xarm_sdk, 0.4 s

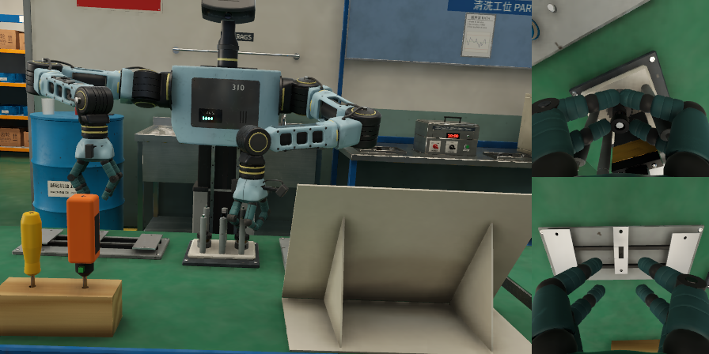R 389 -294 126, 0 0 -100, 0 100 0, 39, tips 18 -28 131, 19 27 131, -19 27 131, -19 -27 131. L 437 81 55, 0 0 -100, 90 -43 0, 0, tips 19 6 109, 19 -8 108, -19 -18 109, -19 17 109. Base. Camera 1563 62 415, -98 4 -19, 4 100 5
right.set_servo_cartesian([388.8, -293.7, 125.8, 179.8, 0.0, 179.8])
right.set_gripper_position(294)
right.move_thumb(18.5, -27.6, 130.7)
right.move_index(18.6, 27.3, 130.8)
right.move_middle(-18.6, 27.1, 130.7)
right.move_ring(-18.6, -27.0, 130.6)
left.set_servo_cartesian([436.5, 80.6, 55.3, -179.9, -0.1, 64.3])
left.set_gripper_position(0)
left.move_thumb(18.6, 5.7, 108.9)
left.move_index(18.6, -7.6, 108.4)
left.move_middle(-18.6, -17.7, 108.7)
left.move_ring(-18.6, 17.0, 108.8)
base.move(0.0, 0.0, 0.0)

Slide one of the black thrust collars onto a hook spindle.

right.set_servo_cartesian([388.8, -293.7, 125.7, 179.8, 0.0, 179.8])
right.set_gripper_position(299)
right.move_thumb(18.5, -28.0, 130.6)
right.move_index(18.6, 28.0, 130.6)
right.move_middle(-18.6, 27.8, 130.6)
left.set_servo_cartesian([436.3, 80.5, 44.5, -179.9, -0.1, 64.3])
left.move_thumb(18.6, 4.6, 108.0)
left.move_index(18.6, -6.6, 108.0)
left.move_middle(-18.6, -15.9, 108.1)
left.move_ring(-18.6, 15.2, 108.1)
base.move(-0.1, -0.1, 0.0)
